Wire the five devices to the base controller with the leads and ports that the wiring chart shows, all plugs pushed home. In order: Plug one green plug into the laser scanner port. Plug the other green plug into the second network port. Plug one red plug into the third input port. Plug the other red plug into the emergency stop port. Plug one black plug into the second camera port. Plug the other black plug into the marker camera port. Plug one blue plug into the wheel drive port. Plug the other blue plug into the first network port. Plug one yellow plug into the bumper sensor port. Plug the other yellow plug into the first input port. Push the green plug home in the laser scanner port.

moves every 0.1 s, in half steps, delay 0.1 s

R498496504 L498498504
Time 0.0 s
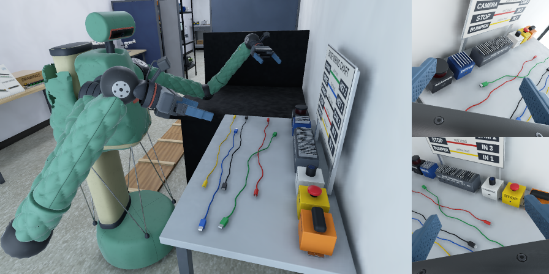C527 R494564406586543528534492406110e368635371 L582569587535540415410488458110e492636687

B496498498
B487493492
L494494499 B474487484
B463482477
R489496496 B454477472
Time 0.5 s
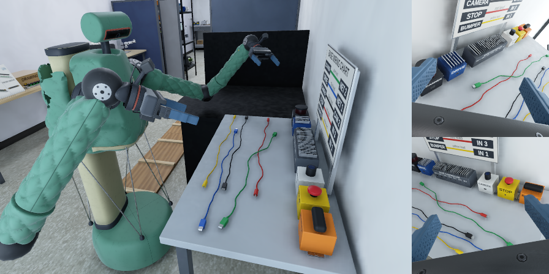C527 R477563397587543524530492405110e349636367 L573570573531540414408488462110e487636678

B448474468
B445474466
B446474467
B452476470
B460480475
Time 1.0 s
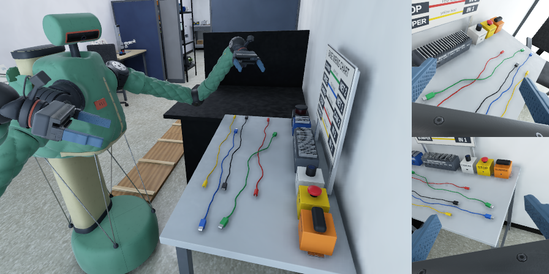C527 R429563374589543514519493402110e300635360 L545569539521540411404489473110e472636653

B471486482
B484492490
hold
hold
hold
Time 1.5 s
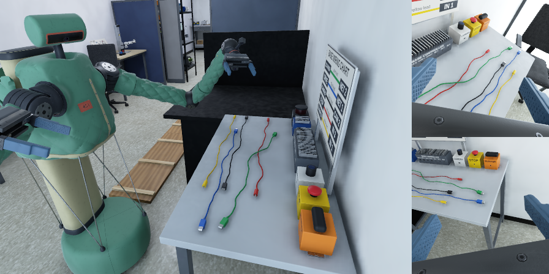C527 R416564370589544511516492402110e285634359 L538570530517540410404488476110e467636646

hold
hold
hold
hold
hold
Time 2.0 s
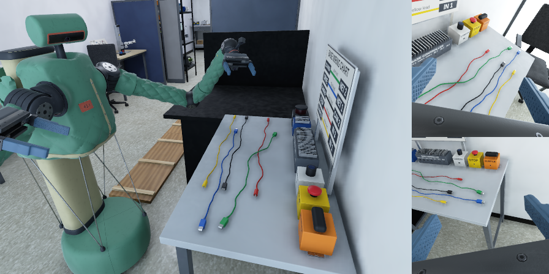C527 R415564369590543511516493401110e285635360 L537569530518540410404489476110e467636646

Re508504498
R496496503e522516501 L496496503
Re531522501
Re536522501
Re536524501
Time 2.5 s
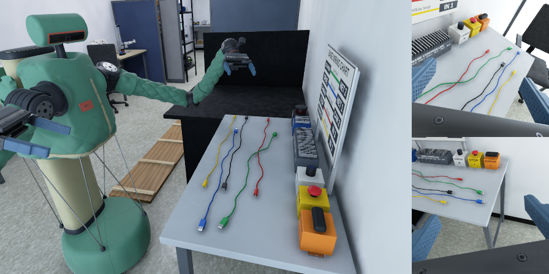C527 R415564369590543511516493401110e291640360 L537569530518540410404488476110e468636646

Re538524501
Re540524502
Re541524504
Re541522504
Re543524505
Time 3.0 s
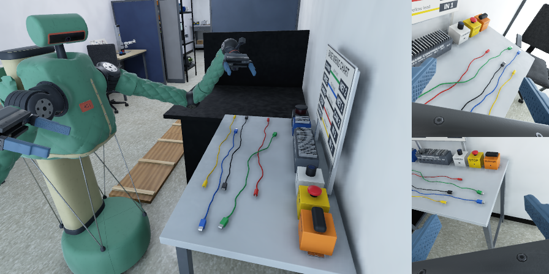C527 R415564369589543511516493402110e301647362 L537569530518540410404488476110e468636646

Re547524505
Re546522507
R501498503500500500460e544520508 L499498502500500500460
R507500504500506500460e528512504 L501498503501496503460
R515508506502512501460 L504500502502490508460
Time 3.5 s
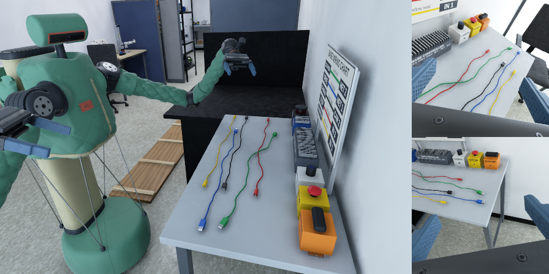C527 R416564369590543510514493401109e312653363 L537570530518541410404488475091e468635646

R527516508505520503460 L506504501505482516460
R538524510507528504460 L509506500506474522460
R546528512506532506460 L510510499508470523500
R548530513504534505500 L513512498508472523500
R548530513505534503500 L513512498510472524500
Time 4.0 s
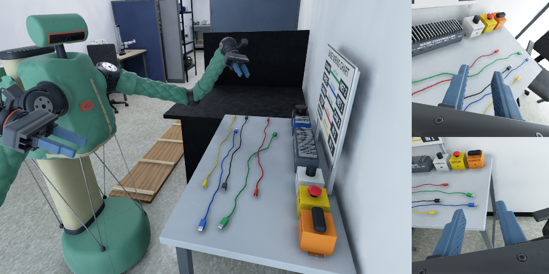C527 R427571371588547490490498401030e311649361 L540572529529550418415473454030e469631647

R548532513507534504500 L512510500511470522500
R548532513507534504500 L512512500512468520500
R548532513507534504500 L512514500512470520500
R548534513507534504500 L512516500512470520500
R550534514505536503500e542452473 L513516501512468520500
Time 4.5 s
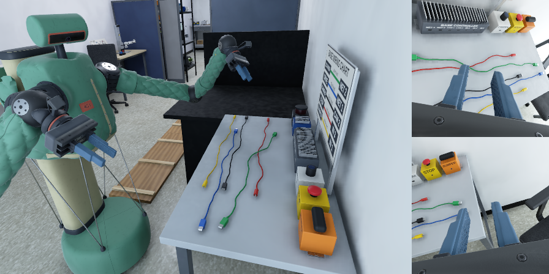C527 R440581374579551467459504409030e314639355 L543577528538564434438465430030e473624645

R550534514505536503500e555462478 L513518501513468518500
R549536515507534504500e569472486 L512520500514468517500e517486468
R549538515507534504500e572464485 L512522500513466514500
R550538514507534504500e572462485 L512522500513466514500
R550538514505534503500e580468491 L513522498513466514500
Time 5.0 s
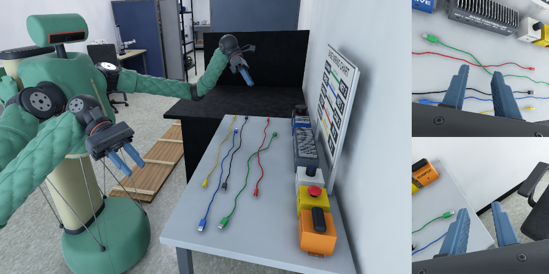C527 R454592377563556446432507427030e330628350 L547583527544577454468466412030e477619639

R550538516506534501500e587482500 L514526499514466512500
R552542517508534502500e592492507 L514530499513464509500
R550540516508532502500e592490512 L514530499513466509500
R550540516508532502500e591488513 L514532499514464508500e514468478
R546536516506532501500e585486515 L514532499513466505500e514460487
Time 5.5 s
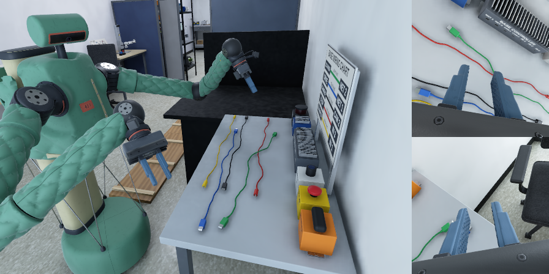C527 R468604380542561433412509452030e352623351 L552592526547586479501476403030e481615631

R539528517505528503500e570466506 L512524502510470503500e512464491
R529524514505522503500e549438495 L509522500508478502500e510472490
R526520512504518500500e538422489 L509518500506480501500e509468491
R526518510504518500500e539418492 L509520500506480501500e509468491
R528520511506520501500e547422498 L512522500506478501500e509466487
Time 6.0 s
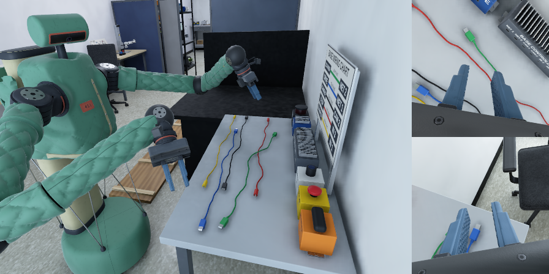C527 R478611383527564428404509473030e364606350 L555599525548588497524484404030e484605631

R530522512506520501500e552428506 L512526500506478501500e510466485
R532526513506522501500e556432510 L512528500506476501500e512466479
R535528515508526502500e566430518 L516534500509472500500e513456477
R542532519508530502500e582432529 L520542497512466500500e515450465
R547534522510534503500e587442537 L523548499513464498500e515448460
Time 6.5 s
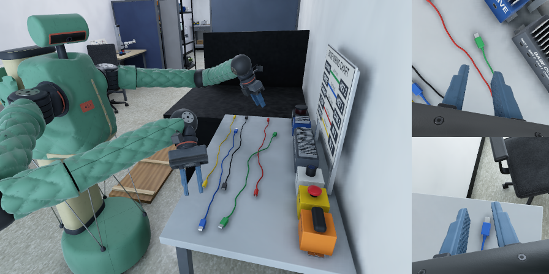C527 R487619386508569428400509497030e379586353 L560608524546587516547492412030e486593628

R547534522510534503500e585458544 L525552500513464498500e514458453
R546532521508534502500e587468545 L527552501512464495500e515474440
R544532520508532502500e582476545 L525552500512466495500e514482437
R545534522510532503500e581486552 L527554501513466493500e513484430
R545532522510534503500e581496556 L530558503515464494500e512486420
